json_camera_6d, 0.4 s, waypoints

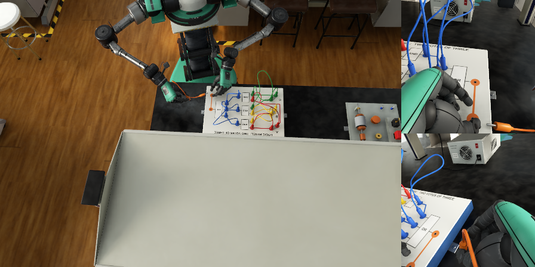R -71 -184 1485, 79 17 58, 9 91 -39, 2, tips 15 33 124, 16 55 125, 7 45 63, -10 43 56, -22 42 51. L 67 -220 1533, -54 52 66, -30 -85 43, 10, tips 15 -29 124, 15 -65 126, 6 -43 74, -10 -40 66, -21 -39 59. Base. Camera 1396, -8 -39 -92
{"right": {"position": [-0.071, -0.184, 1.485], "rotation": [0.602, -0.366, -0.709, 0.091, 0.914, -0.394], "gripper": 0.002, "thumb": [0.015, 0.033, 0.124], "index": [0.016, 0.055, 0.125], "middle": [0.007, 0.045, 0.063], "ring": [-0.010, 0.043, 0.056], "little": [-0.022, 0.042, 0.051]}, "left": {"position": [0.067, -0.220, 1.533], "rotation": [-0.782, -0.034, -0.622, -0.303, -0.852, 0.427], "gripper": 0.010, "thumb": [0.015, -0.029, 0.124], "index": [0.015, -0.065, 0.126], "middle": [0.006, -0.043, 0.074], "ring": [-0.010, -0.040, 0.066], "little": [-0.021, -0.039, 0.059]}, "base": [0.000, 0.000, 0.000]}

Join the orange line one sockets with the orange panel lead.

{"right": {"position": [-0.071, -0.183, 1.485], "rotation": [0.602, -0.366, -0.710, 0.091, 0.915, -0.394], "gripper": 0.000, "thumb": [0.017, 0.049, 0.119], "index": [0.019, 0.040, 0.118], "middle": [0.007, 0.045, 0.063], "ring": [-0.010, 0.044, 0.055], "little": [-0.022, 0.042, 0.051]}, "left": {"position": [0.062, -0.227, 1.515], "rotation": [-0.832, 0.015, -0.554, -0.299, -0.854, 0.426], "gripper": 0.002, "thumb": [0.015, -0.034, 0.124], "index": [0.016, -0.059, 0.126], "middle": [0.007, -0.043, 0.074], "ring": [-0.010, -0.040, 0.066], "little": [-0.021, -0.039, 0.060]}, "base": [0.000, 0.000, 0.000]}
